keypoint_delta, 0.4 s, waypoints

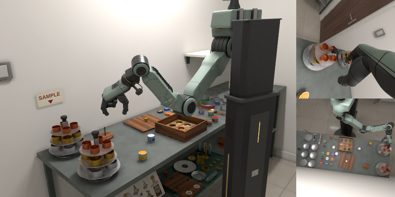R -165 374 1062, -2 91 40, -100 0 -6, 39, tips 19 16 149, 20 95 150, 8 52 89, -13 49 79. Camera 657, -1 28 96, 100 4 0

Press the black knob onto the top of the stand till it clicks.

done
